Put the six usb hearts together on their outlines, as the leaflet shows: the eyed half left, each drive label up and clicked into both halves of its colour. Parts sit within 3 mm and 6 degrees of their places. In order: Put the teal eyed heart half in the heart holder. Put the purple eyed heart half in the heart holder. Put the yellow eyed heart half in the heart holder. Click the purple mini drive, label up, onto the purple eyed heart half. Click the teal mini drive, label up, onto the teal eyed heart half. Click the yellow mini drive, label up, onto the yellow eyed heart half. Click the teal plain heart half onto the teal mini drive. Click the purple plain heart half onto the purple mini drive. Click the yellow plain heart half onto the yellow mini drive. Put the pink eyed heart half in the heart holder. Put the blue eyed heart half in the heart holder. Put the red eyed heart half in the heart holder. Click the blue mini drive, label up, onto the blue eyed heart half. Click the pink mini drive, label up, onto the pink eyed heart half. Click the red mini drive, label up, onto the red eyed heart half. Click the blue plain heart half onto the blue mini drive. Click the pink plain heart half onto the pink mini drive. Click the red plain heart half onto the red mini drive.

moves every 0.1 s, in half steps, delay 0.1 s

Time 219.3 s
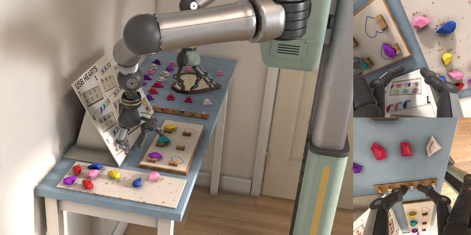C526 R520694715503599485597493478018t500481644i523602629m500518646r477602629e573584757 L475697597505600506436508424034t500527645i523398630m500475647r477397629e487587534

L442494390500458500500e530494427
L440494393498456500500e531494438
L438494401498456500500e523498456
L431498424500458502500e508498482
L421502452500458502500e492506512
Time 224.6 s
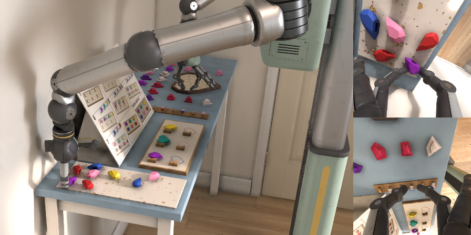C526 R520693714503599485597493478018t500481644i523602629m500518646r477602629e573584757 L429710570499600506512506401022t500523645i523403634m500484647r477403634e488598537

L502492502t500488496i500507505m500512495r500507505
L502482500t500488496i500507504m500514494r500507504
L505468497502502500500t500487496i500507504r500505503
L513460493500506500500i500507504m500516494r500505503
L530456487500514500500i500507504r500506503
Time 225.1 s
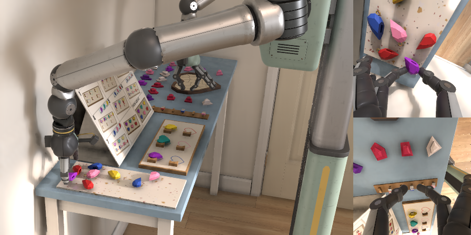C526 R520693715503599485597493478018t500481644i523602629m500518646r477602629e573584757 L430706570499600507510507401020t500522645i523413640m500484646r477413640e488595535

L551458480500524500500t500489496i500507504e512460444
L574466473500538500500e519462432
L590478473500548498500i500503501r500504502e527472432
L594486489500554498500r500504502e523476449
L593492513500558500500
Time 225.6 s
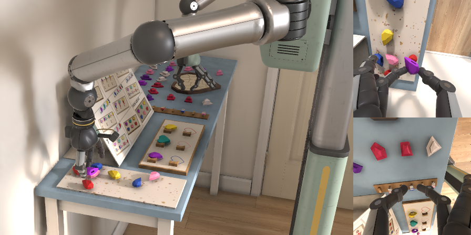C526 R520693714503599485597493478018t500481644i523602629m500518646r477602629e573585757 L448697564501600506478506403020t500521645i523421645m500484647r477419644e493586518

L588498543500560500500i500501500m500516493
L577500568500558498500
L573502586500558498500
L573504592500558498500e468500567
L573506594500558500500
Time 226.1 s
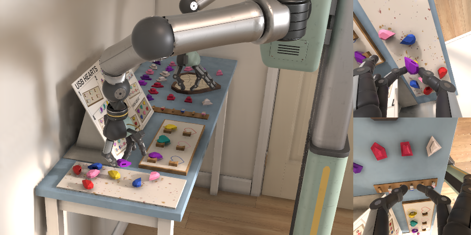C526 R520693714503599485597493478018t500481644i523602629m500518646r477602629e573585757 L470697581504600505429506430020t500521645i523422645m500484646r477422645e493584518

L571504594500558500500
L572504592500558500500
L571504593500558500500e476506594
L567510587500554500500e482508599
L561512578500548500500e489510595
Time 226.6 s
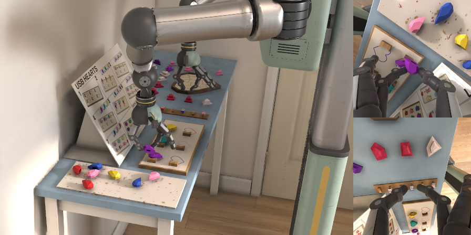C526 R520694715503599485597493478018t500481644i523602629m500518646r477602629e573585757 L491699609506600501402506483020t500521645i523422645m500484646r477422645e484585546

L546520559500538500500
L531528538500526500500
L519530520502514500500
L508526506
L504520499
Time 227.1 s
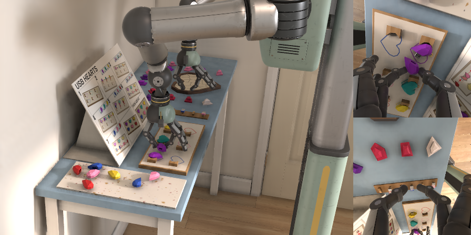C526 R520693715503599485597493478018t500481644i523602629m500518646r477602629e573584757 L499706619506600500400506505020t500521645i523422645m500484646r477422645e484589559

L500510498500500500500
hold
hold
hold
hold
hold
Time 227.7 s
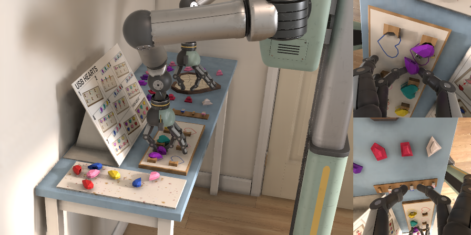C526 R520693715503599485597493478018t500481644i523602629m500518646r477602629e573584757 L499708619506600500400506505020t500521645i523422645m500484646r477422645e484592560

hold
hold
L502500498
L502502498
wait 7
L500500498500498500500
L497500497500494500500
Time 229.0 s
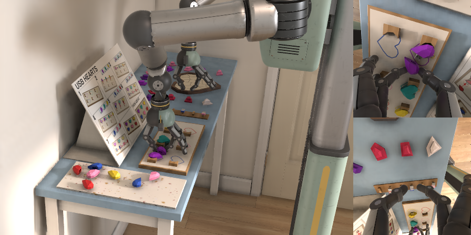C526 R520693715503599485597493478018t500481644i523602629m500518646r477602629e573584757 L499708619507600500400507505020t500521645i523422645m500484646r477421645e484592560

L494500493500490502500
L494500491500490502500
L494500491500492500500
L494500491500494500500
L496500491
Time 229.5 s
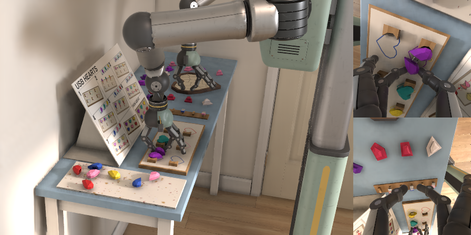C526 R520693715503599485597493478018t500481644i523602629m500518646r477602629e573584757 L497708618507600500400507497020t500521645i523422645m500484646r477420644e484592558

L498500490
L498500490
hold
hold
L500500492
hold
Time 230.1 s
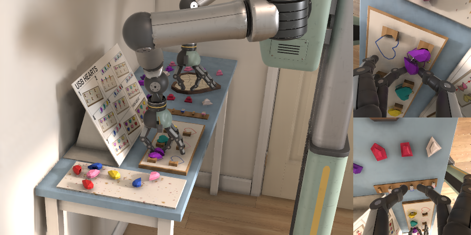C526 R520694715503599485597493478018t500481644i523602629m500518646r477602629e573584757 L496708617507600501400507496020t500521644i523422645m500483646r477420644e484592556

hold
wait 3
L502500498
L504500501
L505500505
L506500509
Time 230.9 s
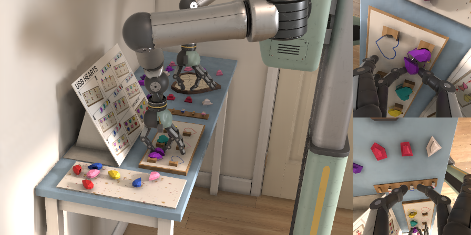C526 R520693714503599485597493478018t500481644i523602629m500518646r477602629e573584757 L497708617507600501400507496020t500521644i523422645m500483646r477421645e484592557

hold
L504500501
hold
hold
hold
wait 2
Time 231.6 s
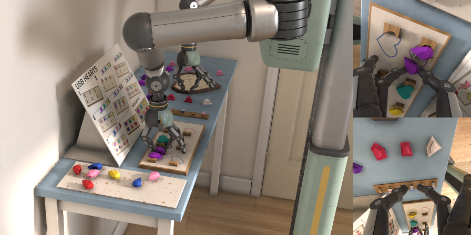C526 R520693715503599485597493478018t500481644i523602629m500518646r477602629e573584757 L497708619507600501400507496020t500521644i523422645m500483646r477421645e484592558

L501500496
L499500494
L498500490
L497500488
L495500489
L496500491500502500500
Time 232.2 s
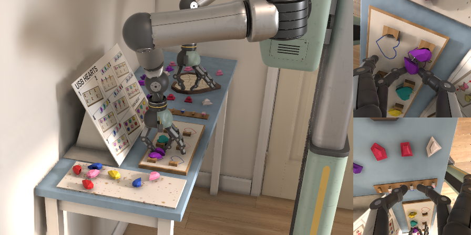C526 R520693715503599485597493478018t500481644i523602629m500518646r477602629e573584757 L497708617507600501400507496020t500521644i523422645m500483646r477420644e484592557

L498500490
L498500490
Lt500491497m500518493
L498500490
hold
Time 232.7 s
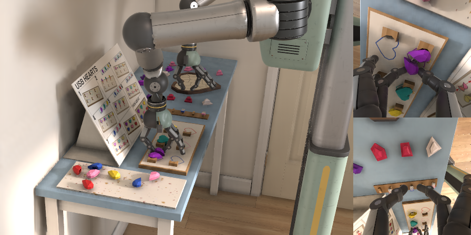C526 R520694715503599485597493478018t500481644i523602629m500518646r477602629e573584757 L497708617507600501400507497020t500520644i523422645m500483646r477421645e484592556

hold
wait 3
L499500496
L502500500
L505500503
L505500505
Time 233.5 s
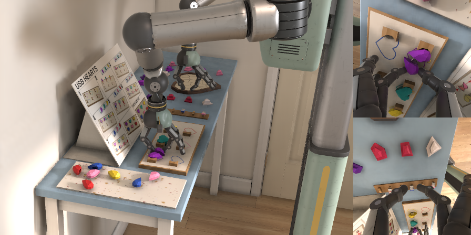C526 R520693715503599485597493478018t500481644i523602629m500518646r477602629e573584757 L497708617507600501400507497020t500521644i523422645m500483646r477421645e484592556

L505500505
hold
hold
hold
hold
